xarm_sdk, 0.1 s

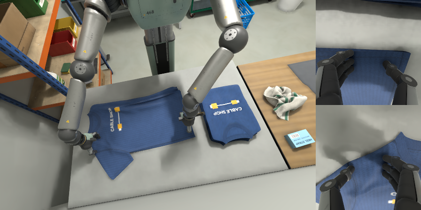R 570 -553 818, -1 0 -100, -100 1 1, 68, tips 0 -43 145, 23 42 146, 0 42 146, -23 42 146. L 558 38 819, -2 -1 -100, 100 -2 -2, 70, tips 0 45 145, 23 -43 146, 0 -43 146, -23 -43 147. Base. Camera 817 -100 1709, -43 -1 -90, 18 98 -10
right.set_servo_cartesian([570.5, -553.2, 818.3, 179.3, 0.1, -90.3])
right.set_gripper_position(457)
right.move_thumb(0.0, -43.3, 144.6)
right.move_index(23.0, 42.3, 146.2)
right.move_middle(0.0, 42.2, 146.2)
right.move_ring(-23.0, 42.1, 146.3)
left.set_servo_cartesian([557.7, 37.9, 818.5, -179.1, 0.5, 88.9])
left.set_gripper_position(472)
left.move_thumb(0.0, 44.8, 144.7)
left.move_index(23.0, -43.4, 146.3)
left.move_middle(0.0, -42.9, 146.2)
left.move_ring(-23.0, -43.2, 146.7)
base.move(0.0, 0.0, 0.0)

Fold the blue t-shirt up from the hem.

right.set_servo_cartesian([568.7, -552.6, 812.5, 178.9, 0.2, -90.3])
right.set_gripper_position(463)
right.move_thumb(0.0, -44.3, 144.8)
right.move_index(23.0, 42.3, 146.3)
right.move_middle(0.0, 41.4, 146.4)
right.move_ring(-23.0, 41.4, 146.5)
left.set_servo_cartesian([557.7, 37.9, 814.5, -178.9, 0.4, 88.9])
left.set_gripper_position(475)
left.move_thumb(0.0, 45.1, 144.8)
left.move_index(23.0, -44.1, 146.4)
left.move_middle(0.0, -43.9, 147.2)
left.move_ring(-23.0, -44.1, 146.8)
base.move(0.2, 0.0, 0.0)
